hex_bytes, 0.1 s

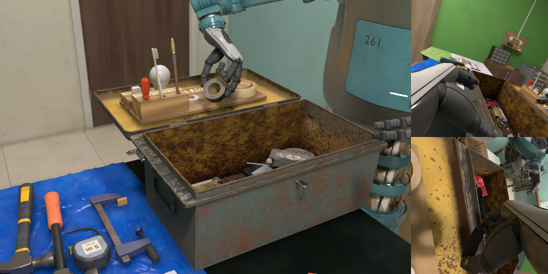R 34 352 963, -32 91 -25, 83 14 -54, 35, tips 15 12 124, 15 79 125, 6 45 62. L 357 316 683, -60 39 70, 79 12 61, 96, tips 15 12 123, 21 -106 124, 4 -106 125. Base. Camera 1321, 1 45 89, 100 -2 0

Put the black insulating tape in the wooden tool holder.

8767697F77E3774847CB0800800800800800800800800800800800800800800800000800800800800800800800800800800800800
